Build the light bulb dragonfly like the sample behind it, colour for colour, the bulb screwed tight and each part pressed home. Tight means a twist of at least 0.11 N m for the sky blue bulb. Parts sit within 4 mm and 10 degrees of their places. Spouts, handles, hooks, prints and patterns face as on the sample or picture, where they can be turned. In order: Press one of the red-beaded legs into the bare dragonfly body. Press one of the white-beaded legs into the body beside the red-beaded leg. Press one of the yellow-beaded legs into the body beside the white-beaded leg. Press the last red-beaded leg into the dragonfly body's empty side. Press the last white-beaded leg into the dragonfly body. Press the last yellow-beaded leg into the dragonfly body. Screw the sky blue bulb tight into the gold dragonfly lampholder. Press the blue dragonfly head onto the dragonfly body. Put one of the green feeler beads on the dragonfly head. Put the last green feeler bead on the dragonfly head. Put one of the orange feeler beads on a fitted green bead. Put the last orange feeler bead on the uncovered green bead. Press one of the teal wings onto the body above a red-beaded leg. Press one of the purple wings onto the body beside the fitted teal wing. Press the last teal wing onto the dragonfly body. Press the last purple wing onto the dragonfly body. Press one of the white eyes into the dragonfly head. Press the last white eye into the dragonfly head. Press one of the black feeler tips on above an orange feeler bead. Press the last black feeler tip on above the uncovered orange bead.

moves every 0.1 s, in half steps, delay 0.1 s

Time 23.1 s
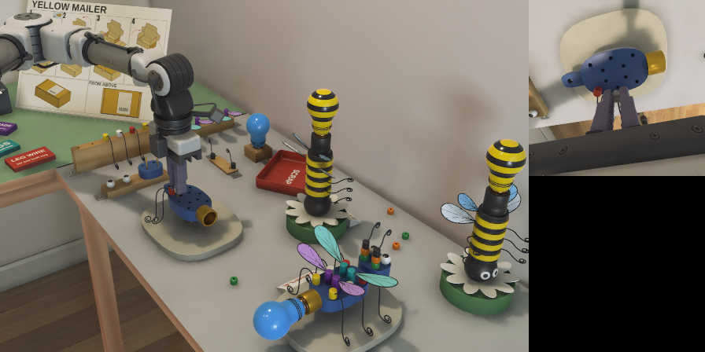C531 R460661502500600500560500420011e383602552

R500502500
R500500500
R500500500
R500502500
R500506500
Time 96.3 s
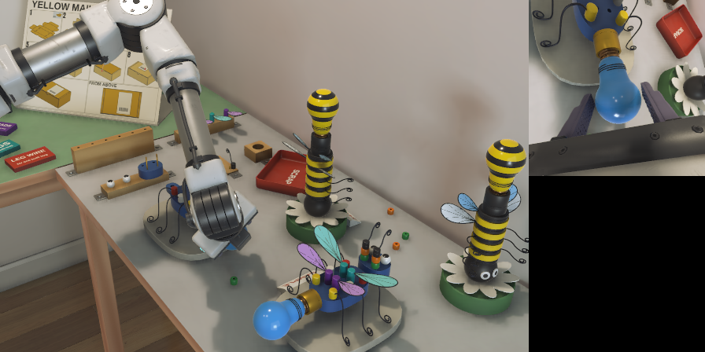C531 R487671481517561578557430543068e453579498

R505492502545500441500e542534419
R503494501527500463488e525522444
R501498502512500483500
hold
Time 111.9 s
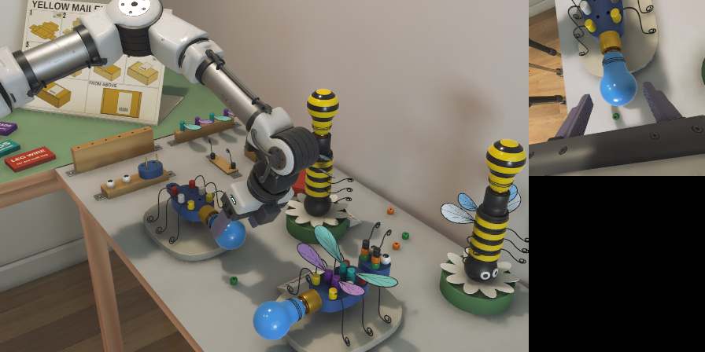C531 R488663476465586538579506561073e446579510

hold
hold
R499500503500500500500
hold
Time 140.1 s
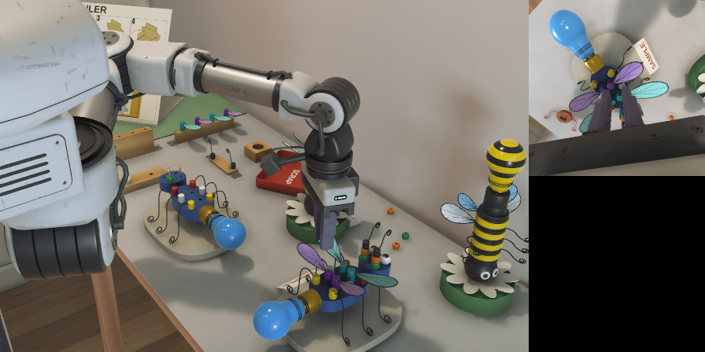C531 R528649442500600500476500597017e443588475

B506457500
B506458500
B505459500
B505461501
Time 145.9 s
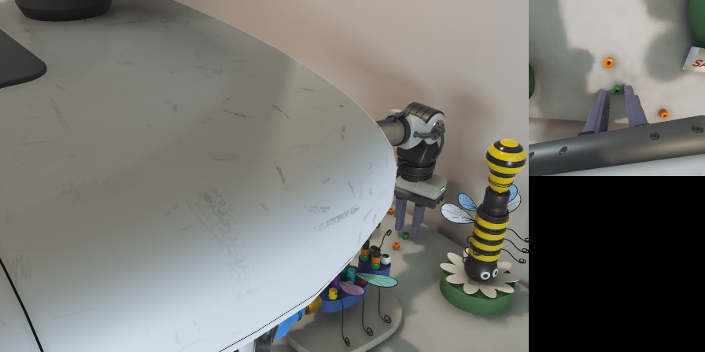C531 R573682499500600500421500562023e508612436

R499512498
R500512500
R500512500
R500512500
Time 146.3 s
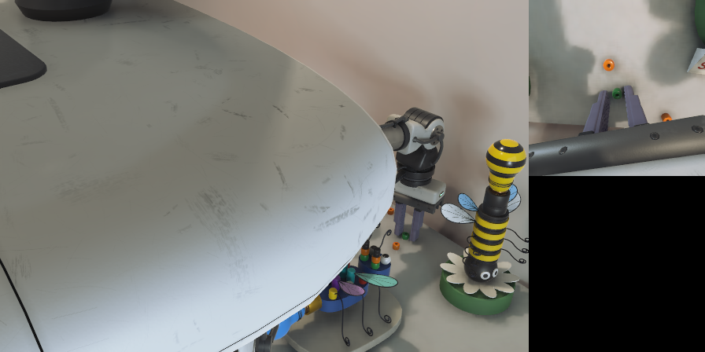C531 R573684498500600500421500562023e508613436

R500510500
R500510500
R500500500
hold
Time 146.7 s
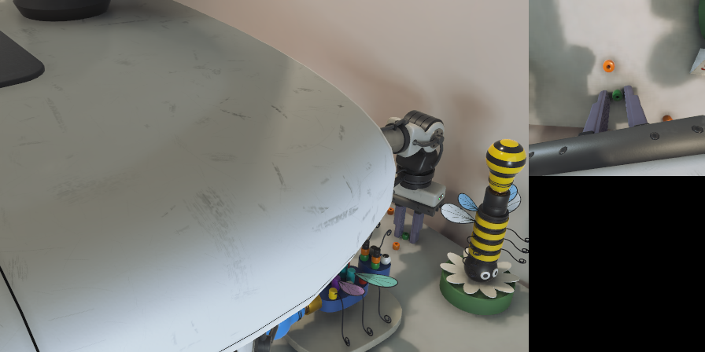C531 R573685498500600500421500562023e508614436

hold
hold
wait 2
R501496502
R501494502500500500477
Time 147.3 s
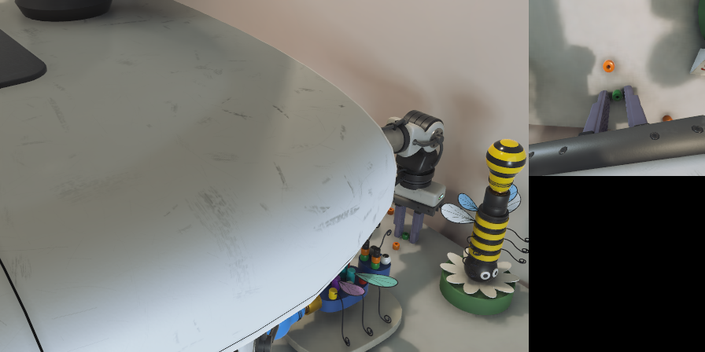C531 R573685498500600500421500562023e508613436

hold
hold
hold
hold
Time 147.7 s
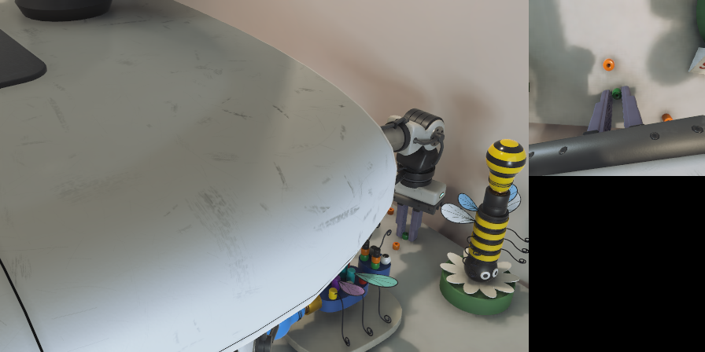C531 R573684499500600500421500562013e508613436

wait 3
R499490498
R496474495
R483448483
R470426468
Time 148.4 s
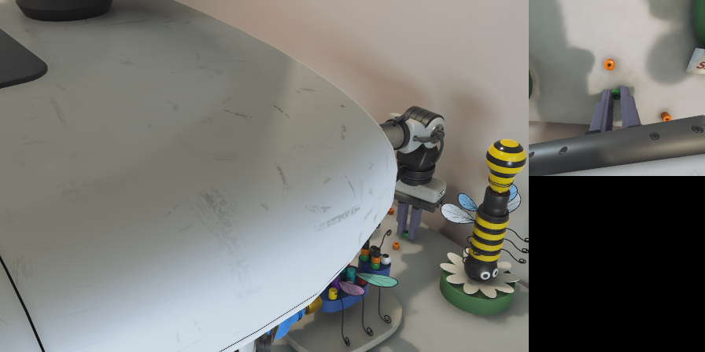C531 R572681498500600500421500562012e504610437

R446412446e386448516
R429406427e365442508
R413406417e361448495
R409406419e371448483
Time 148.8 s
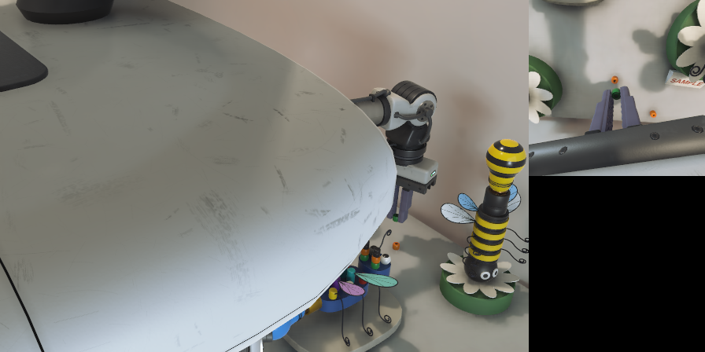C531 R560662486500600501421500562012e478600439

R408416426498500501500e383454475
R408426435e393456469
R407452447
R405478458
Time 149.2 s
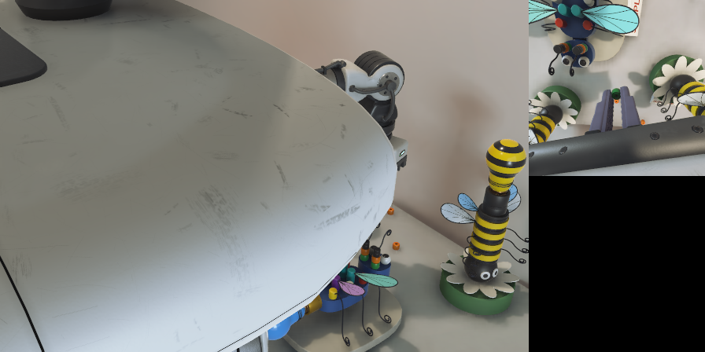C531 R541646472500600501421499562012e455591433

R405492476
R403498490e421502459
R402500508e427498457
R402500522500500500500e439498460
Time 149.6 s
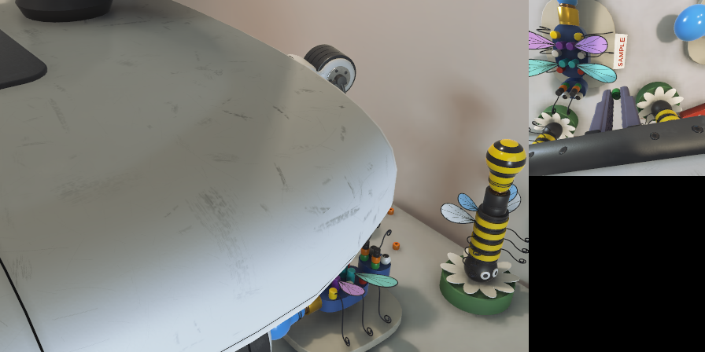C531 R521645468500600500421500562012e438591424

R401500538e447504463
R401500553e460506470
R400502569e472504478
R399502581500500500500e486504489
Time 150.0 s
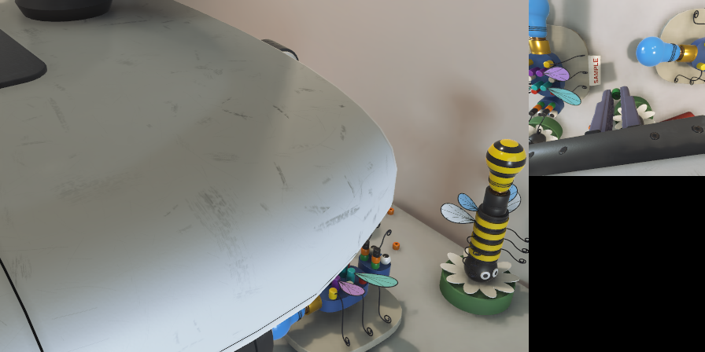C531 R500645477500600500421500562012e429592418

R396502595e501508502
R397502606e518506516
R397504614e535504528
R399506620e553504537
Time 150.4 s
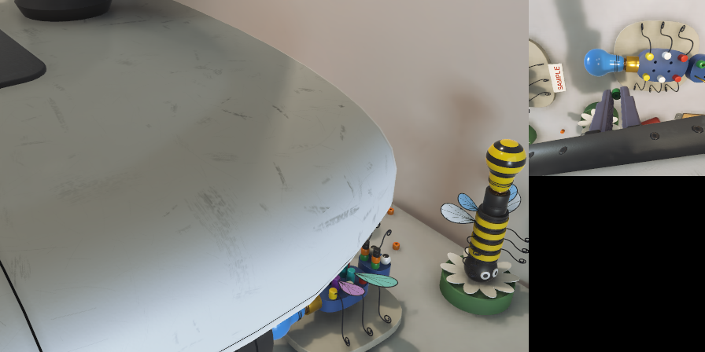C531 R478645497501600499421501562012e432594421

R411524608e565510545
R428542591
R453544564
R473536537
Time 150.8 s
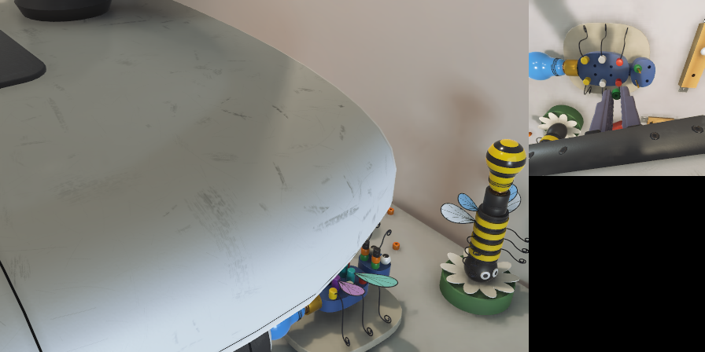C531 R461650518501600499421501562012e446597430

R490520516
R499508507
hold
hold
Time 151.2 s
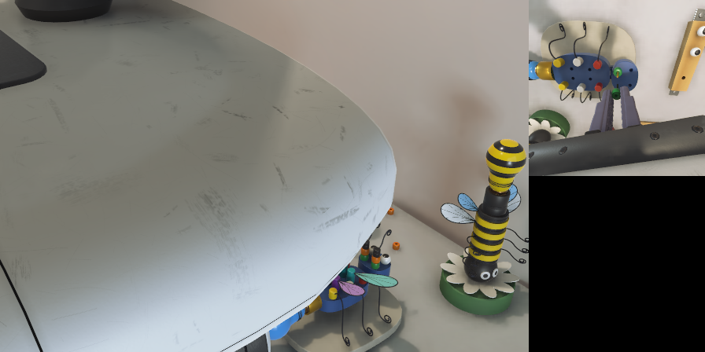C531 R459654521500600500421500562012e449599431

hold
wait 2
R504500505
R505500506
R504506505
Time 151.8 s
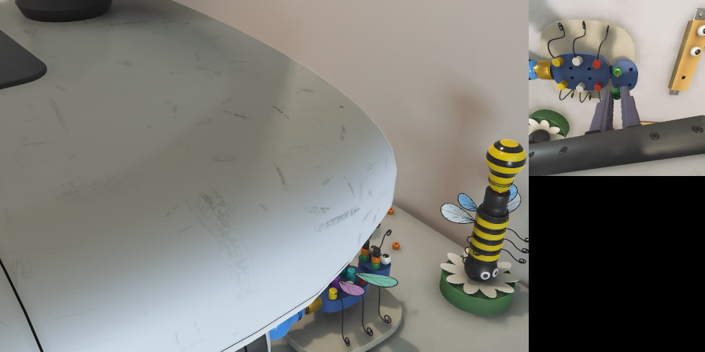C531 R459654522500600500421500562012e451599432

R500510500
R500512500
R500508500
hold
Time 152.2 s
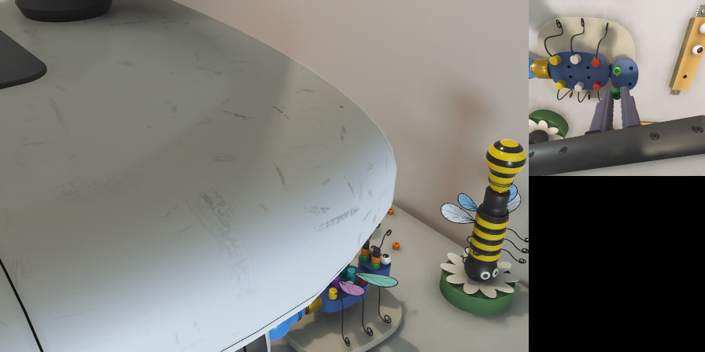C531 R459656522500600500421500562012e451600432

hold
R500512500
R500524500
R500532500
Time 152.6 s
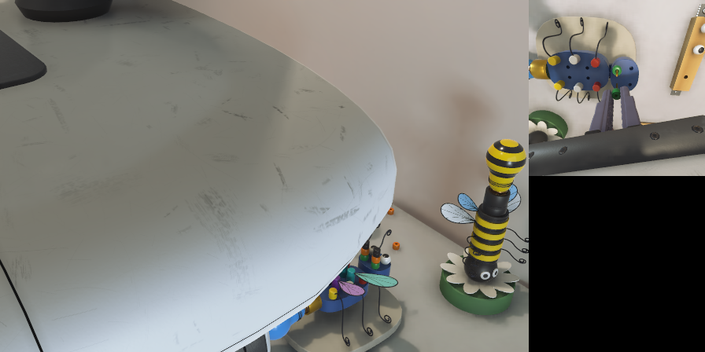C531 R460658522500600500421500562012e451601432

R500528500
R500520500
R500512500
hold
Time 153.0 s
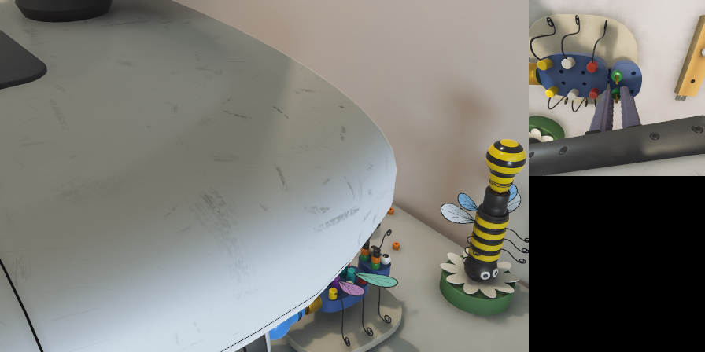C531 R460663522500600500421500562012e451604432

hold
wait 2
R500502500500498500510
R500502500500498500506
hold
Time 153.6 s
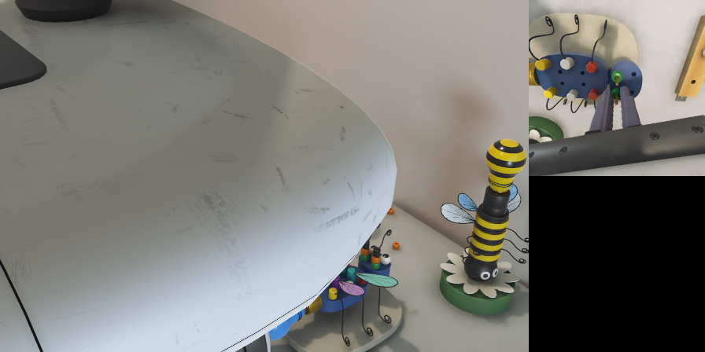C531 R460663522500600500421500561021e451604432

hold
hold
hold
R500496500
R500494500
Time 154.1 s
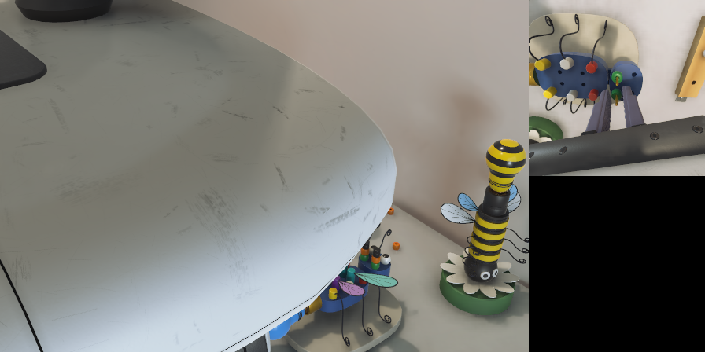C531 R460663522500600500421500561018e451604432

R500480500
R500460500
R511440490500500500504e484464490
R529430473e464458479
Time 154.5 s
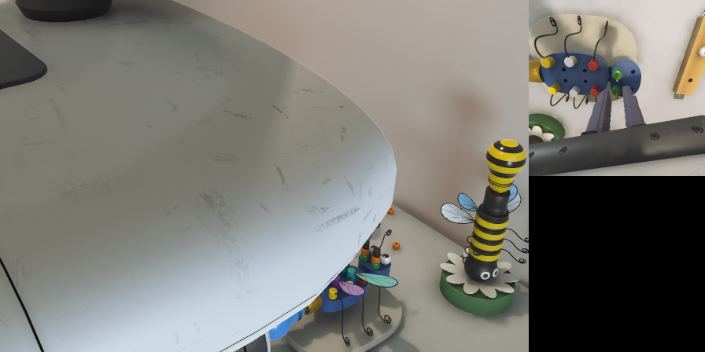C531 R460657522500600500421500561018e449600431

R550438452e448464469
R571464434
R584488421501498497500
R593494417505496496500
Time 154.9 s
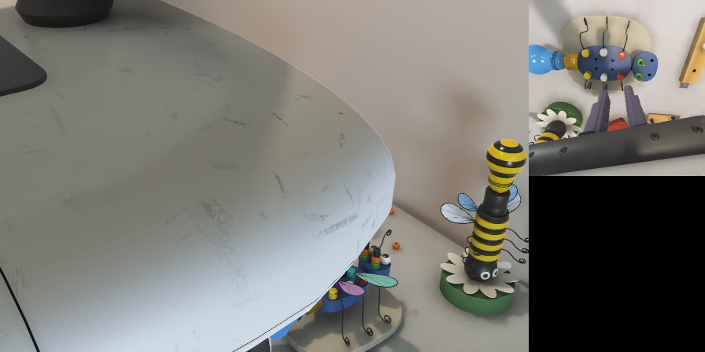C531 R471647511500600501421499561022e438595425

R595500416507492492500e454502468
R599504419509488491500e463500473
R601504419511486490500e474506481
R607502421513486490500e483506488
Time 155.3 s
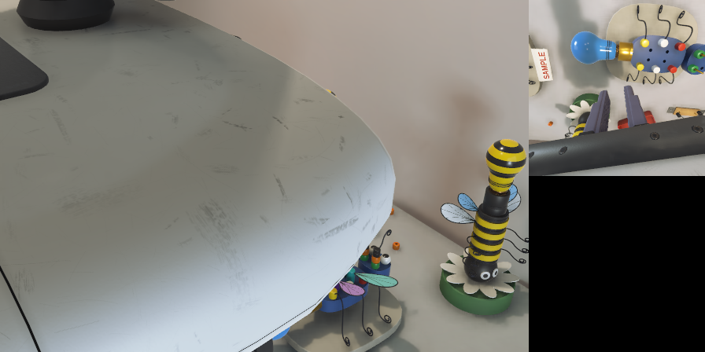C531 R491647494504600508417499555022e430595419

R610504424513486490500e500504500
R612500432512486492500e514500511
R615498444512486492500e534496526
R620494459512486492500e550492536
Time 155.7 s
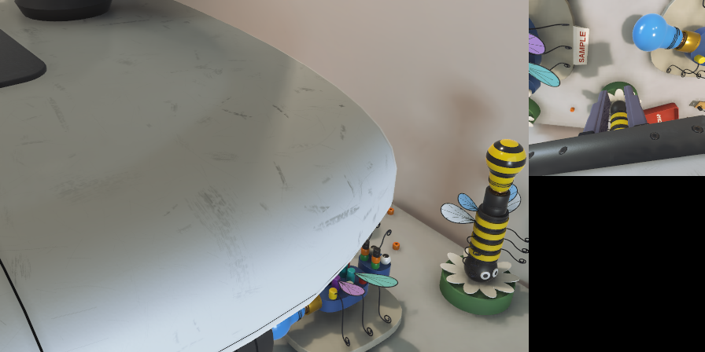C531 R514648478509598518412499547022e432595421

R623492480514486493500
R624490497514486493500
R626490514514488493500
R624492528514488493500e605490546
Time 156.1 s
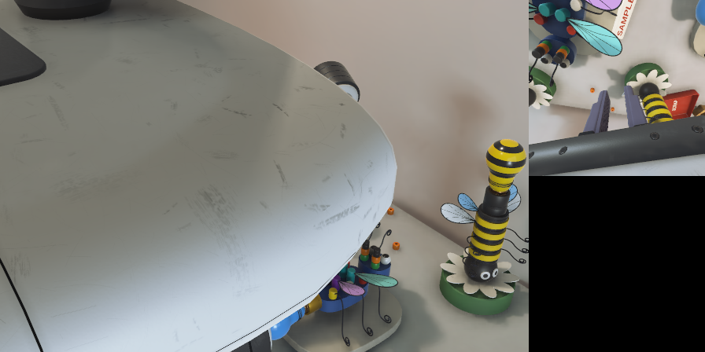C531 R539646474511595529407500537022e449594431

R616502545514486496500e609494540
R603514564514488496500e603506531
R581534584511490495500e591524524
R553552599e576532515
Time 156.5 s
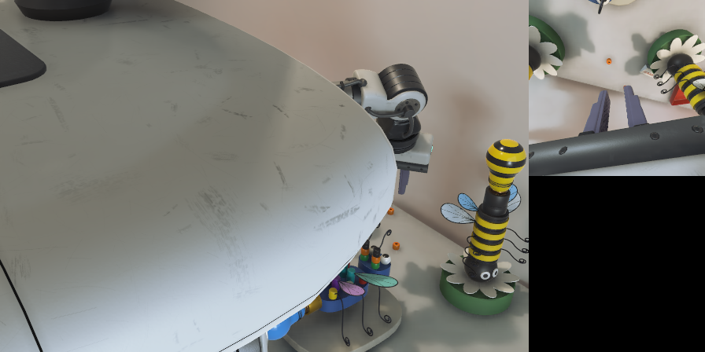C531 R563647485512591539404500529022e470595437

R527568604504498498500
R509578604
R498582596
R494588587e549548501
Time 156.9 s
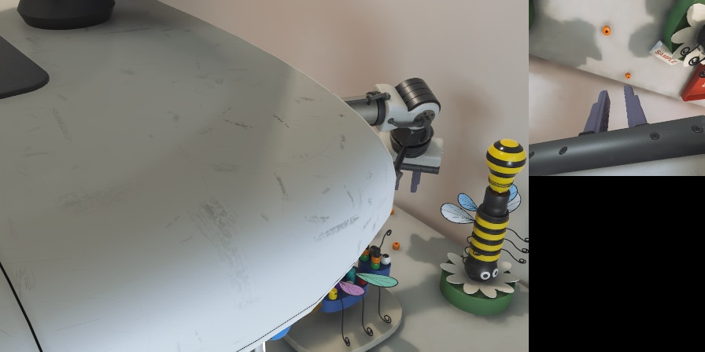C531 R569661506512591540404500527022e483605439

R492582568e545540497
R493568547
R493548528
R493534512
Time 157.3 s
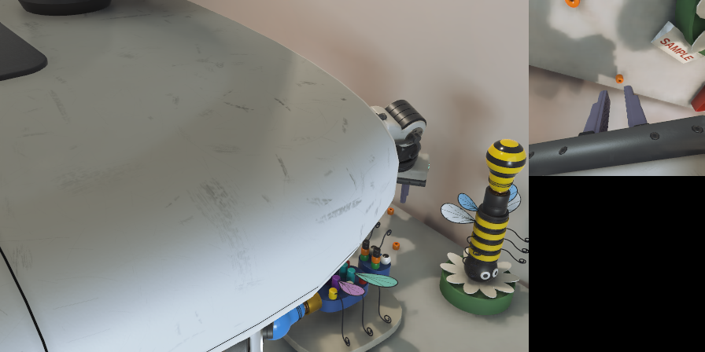C531 R569676518512591541404501528022e491612438

R494514507
hold
hold
hold
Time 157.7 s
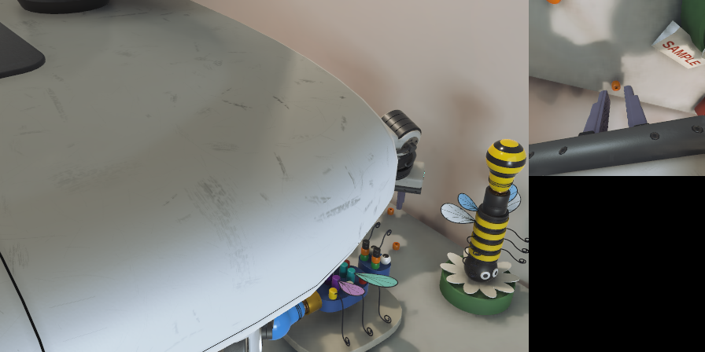C531 R568678519512590541404500528022e491613438

R500502500
R502504499
R503508501
R502510504
R500510504
